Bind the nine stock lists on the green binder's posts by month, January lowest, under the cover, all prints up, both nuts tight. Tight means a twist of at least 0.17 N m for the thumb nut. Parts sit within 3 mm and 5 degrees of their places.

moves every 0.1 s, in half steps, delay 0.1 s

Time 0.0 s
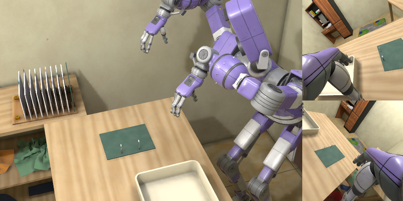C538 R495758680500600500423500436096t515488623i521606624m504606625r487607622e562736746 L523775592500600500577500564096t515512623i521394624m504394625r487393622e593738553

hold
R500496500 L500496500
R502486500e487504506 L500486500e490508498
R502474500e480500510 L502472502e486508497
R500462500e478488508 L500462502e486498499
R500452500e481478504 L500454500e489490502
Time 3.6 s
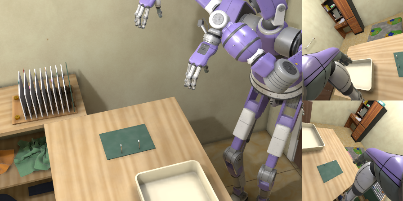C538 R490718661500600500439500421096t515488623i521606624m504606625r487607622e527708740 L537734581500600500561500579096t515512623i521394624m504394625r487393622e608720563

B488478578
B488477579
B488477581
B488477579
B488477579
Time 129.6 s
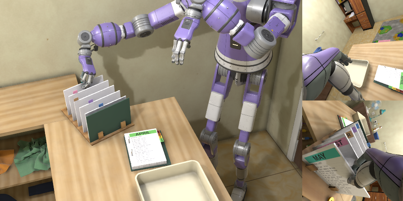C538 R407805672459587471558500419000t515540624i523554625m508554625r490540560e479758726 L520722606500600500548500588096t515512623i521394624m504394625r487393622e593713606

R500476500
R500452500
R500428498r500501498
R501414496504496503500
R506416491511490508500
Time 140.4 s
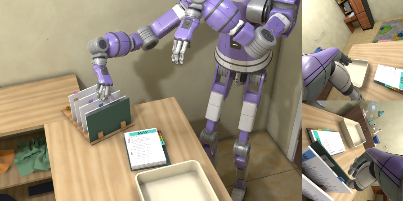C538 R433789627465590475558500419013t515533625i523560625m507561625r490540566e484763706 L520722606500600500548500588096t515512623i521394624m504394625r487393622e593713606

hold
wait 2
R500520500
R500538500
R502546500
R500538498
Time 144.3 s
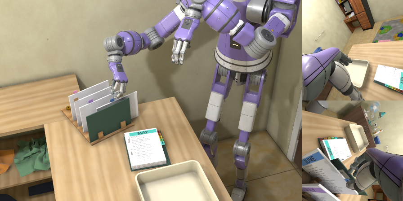C538 R451793640463589474558500419019t515530625i524564626m506564626r490540565e493776726 L520722606500600500548500588096t515512623i521394624m504394625r487393622e593713606

R567500545497500506500m501500500
R549500534497500504500r500500501
R526500515
hold
R500502500
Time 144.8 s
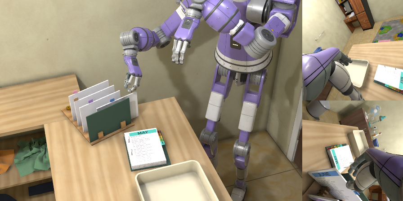C538 R463793648459587471558500418020t515530625i524564626m507564626r490540566e500780736 L520722606499600500548500588096t515512623i521394624m504394625r487393622e593713606

hold
R500502500t500503500i500497500m500497500
R500514498t501506499i499496499m499497499r500500499
R499528496500502500500t500502500i500498500m500498500r500501500
R498538498
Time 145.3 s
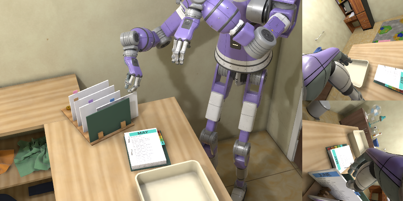C538 R463795648459587471558500418013t515533624i524561625m506561625r490540566e501781737 L520722606500600500548500588096t515512623i521394624m504394625r487393622e593713606

R500542500
R502542500
R500536500r500499500
R500522500
hold
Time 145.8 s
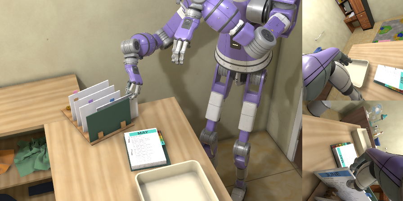C538 R463805648459587472557500418015t515532625i524562626m507562626r490540566e504783738 L520722606500600500548500588096t515512623i521394624m504394625r487393622e593713606

hold
R500500500t500503500i500496500m500497500
Rt500506500i500494500m500494500
Ri500494500
Rt500505500i500494500m500494500
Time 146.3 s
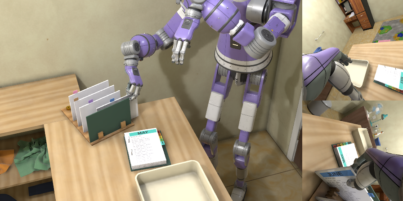C538 R463805648459587472557500418005t515537625i524557626m507557626r490540566e505783738 L520722606500600500548500588096t515512623i521394624m504394625r487393622e593713606

Rt500505500i500494500m500494500
Rt500501499i499497499m500499499
Rt501510496i498496497m499497497r500501499
Rt502519492i498493496m499493495r500500497
Rt503523490i498490495m499490495
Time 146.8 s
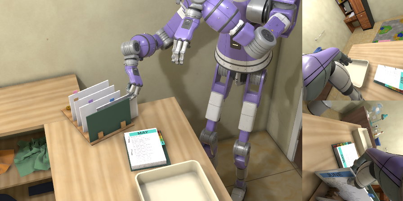C538 R463805648459587472557500418000t515539624i524554625m506554625r490540565e505783738 L520722606500600500548500588096t515512623i521394624m504394625r487393622e593713606

Rt503521491r500500497
Rr500500497
Ri497490496r500500497
Rr500500497
R500496500
R500474500r500501497
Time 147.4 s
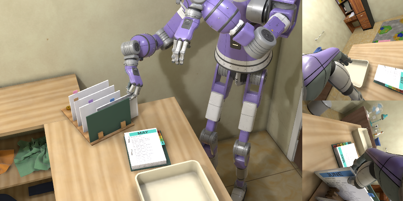C538 R463805648459587472557500418000t515540624i524554625m507554625r490540560e505783738 L520722606500600500548500588096t515512623i521394624m504394625r487393622e593713606

R498448500e485490493
R496424497502500502500e472482485
R492412490503500505500r500501498
R482410478510496510500
R470414464515494517500
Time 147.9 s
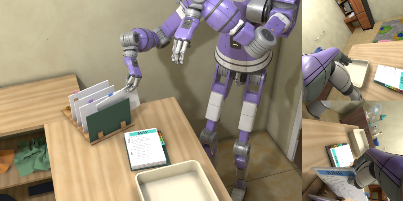C538 R462788646457586473557503418000t515540624i524554625m507554625r490542557e495777733 L520722606500600500548500588096t515512623i521394624m504394625r487393622e593713606

R459416449520488524500r499501499
R452422442523482529500e435430412
R452434440523476531500
R457448439522470533500
R462458442520468534500
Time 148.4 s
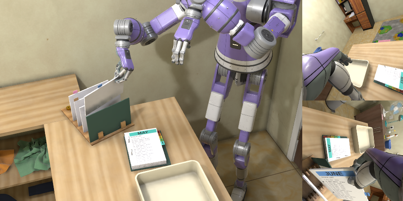C538 R450769633441578481565533432000t515540624i524554625m507555625r489543555e480759711 L520722606500600500548500588096t515512623i521394624m504394625r487393622e593713606

R468466445516468536500
R471476448513466537500
R475482450513466537500t503520492m498489494
R478488453511466537500
R484492456509466536500
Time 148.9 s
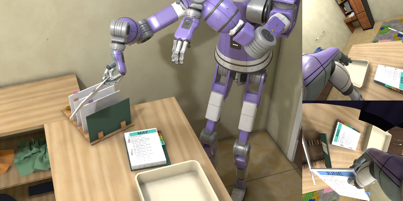C538 R441761618425560471566563460000t515540624i524553625m506555625r489543555e478749699 L520722606500600500548500588096t515512623i521394624m504394625r487393622e593713606

R487498459507466538500
R489504461505464540500
R495508464501466539500
R500512467499468538500
R506518469498468542500
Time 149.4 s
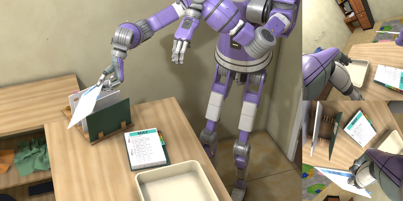C538 R438761607421534449549585481000t514539624i524553625m505554625r489543555e478750698 L520722606500600500548500588096t515512623i521394624m504394625r487393622e593713606

R512524470496468542500
R524534472494472544500
R537542477492478541500
R554552484492486533500
R569562493492492523500
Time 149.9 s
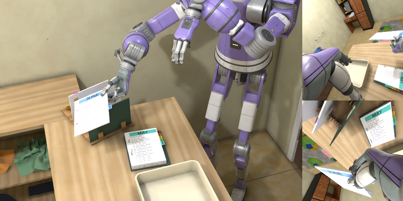C538 R444768599429503430518597486000t514539624i524553625m505554625r489543555e481758705 L520722606500600500548500588096t515512623i521394624m504394625r487393622e593713606

R580570505495496513500
R586570516e535554519
R587572525500500502500
R586572529t503522491i498492497m501491495
R581574534
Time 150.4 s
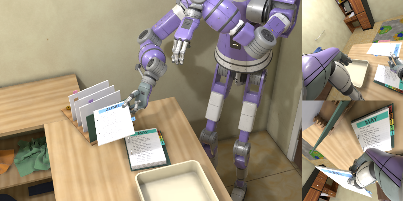C538 R466786602431495428510598484000t514539624i524553625m505554625r489543555e489772710 L520722606500600500548500588096t515512623i521394624m504394625r487393622e593713606

R577574535
R565570533
R556564529
R544558525
R538556524
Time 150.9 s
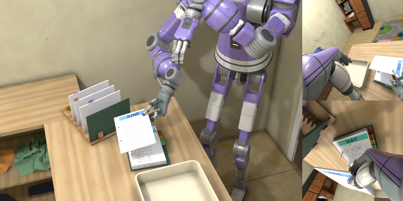C538 R484805610430495428510598484000t514539624i524553625m507554624r489543555e498781717 L520722606500600500548500588096t515512623i521394624m504394625r487393622e593713606

R533550520
R527544517
R517526509
hold
hold
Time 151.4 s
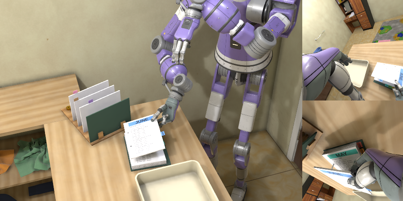C538 R491815615431495428510598484000t514539624i524553625m507554624r489543555e502784720 L520722606500600500548500588096t515512623i521394624m504394625r487393622e593713606

hold
R498510502494500499500
R498518502491502496500
R500522502493500497500
R500516500494500497500
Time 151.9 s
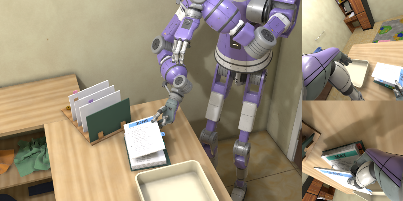C538 R490817615430494429511597480000t514539624i524553625m507554624r489543555e504785721 L520722606500600500548500588096t515512623i521394624m504394625r487393622e593713606

R500516500
R500514500
R500518500
R500520500
R502514500
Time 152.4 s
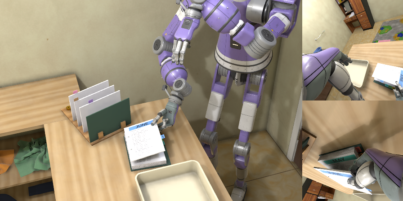C538 R490822615430493429512597479000t514539624i524553625m507554624r489543555e505786721 L520722606500600500548500588096t515512623i521394624m504394625r487393622e593713606

hold
hold
hold
R500500500501500492500
R500502498503500482500
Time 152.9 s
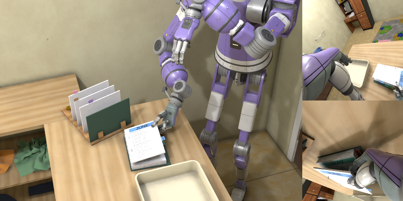C538 R490824615430495429514597479000t514539624i524553625m507555624r489543555e505786721 L520722606500600500548500588096t515512623i521394624m504394625r487393622e593713606

R500502498504500476500
R500504500505500474500
R498502500505500472500
R498502500505500472500
R498504500505500474500t505522491i498494498m498488495
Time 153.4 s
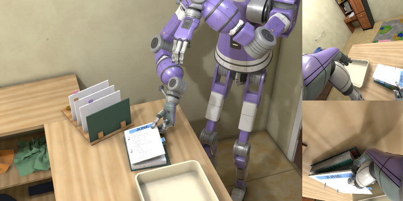C538 R490825615431515429537592484000t514540624i524552625m508556625r489543555e500782720 L520722606500600500548500588096t515512623i521394624m504394625r487393622e593713606

R498504498504500478500t504516494i499495498m498491496
R500502498503500486500t501505498i500498499m499496498
Rt500499500i500500499m500500499
Rt500498500i500501500m501500499
Rt500498500i500502500m500501499
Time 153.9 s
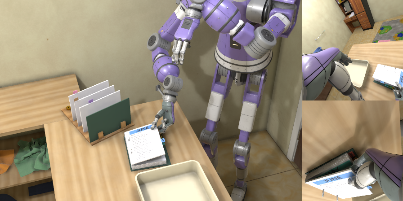C538 R490826615433524430546588486003t513538624i524553625m508558625r489543555e498780720 L520722606500600500548500588096t515512623i521394624m504394625r487393622e593713606

Rt500498500i500503500m500502499
Rt500497500i500504500m500503500
Rm500503500
hold
hold
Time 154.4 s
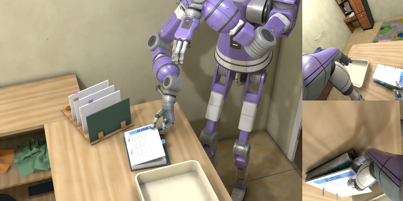C538 R490826614433524430546588486011t513534624i524558625m508562625r489543555e498780720 L520722606500600500548500588096t515512623i521394624m504394625r487393622e593713606

hold
R500498502512496500500m500499499
R500498502526492501500m500498499
R500496502538488503500
R502496500544486502500
R502494500549486501500
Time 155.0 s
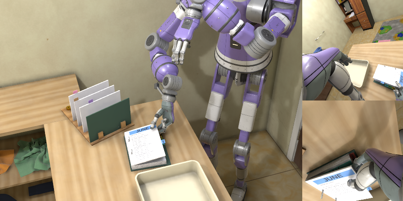C538 R490826615437537432545589507010t513534624i524558625m508561625r489543555e494776712 L520722606500600500548500588096t515512623i521394624m504394625r487393622e593713606

R502496500547486501500
R504498503538488501500m500499501
R509498508526492501500i500499500
R522498523514496501500
R532498533506500501500t501499500i499501500m500501500r500499502
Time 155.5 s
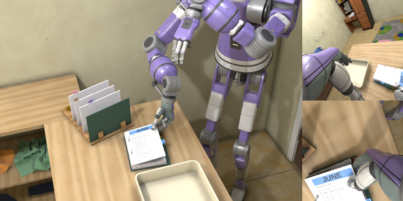C538 R492826617443557441541582540010t513534624i524558625m508560625r489543555e493773702 L520722606500600500548500588096t515512623i521394624m504394625r487393622e593713606

R529498530502504500500t501498500i499502500m499501500r500499505
R517490517500508500500i499502500
R500478502500518498500t501499500i500502500r501499505
R481466490500528492500r501499505
R456454484499540484500m499500500r501499505
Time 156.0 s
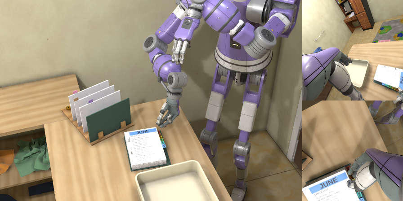C538 R496823622439559447545581537013t514533624i523561625m507561625r490541561e493774702 L520722606500600500548500588096t515512623i521394624m504394625r487393622e593713606

R434444481499548475500
R419440487496552469500e487478481
R410438493490554466500
R408444501488552467500
R405444508484552466500r500500501
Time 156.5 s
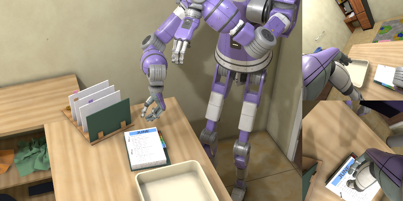C538 R477808619438574473575566506014t515533624i523561625m506561625r490540565e489767698 L520722606499600500548500588096t515512623i521394624m504394625r487393622e593713606

R407446517480552468500
R410450526477550471500
R408452533475550473500
R413456540472550474500
R417460549468550476500
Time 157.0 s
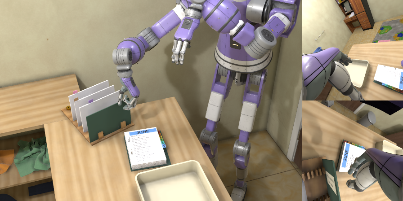C538 R453795626451586483582538458014t515533624i523561625m506561625r490540566e483762706 L520722606499600500548500588096t515512623i521394624m504394625r487393622e593713606

R422466556465548479500
R438476559467544483500
R452484560468538486500e513524570
R468494551473528491500
R483502537481516494500
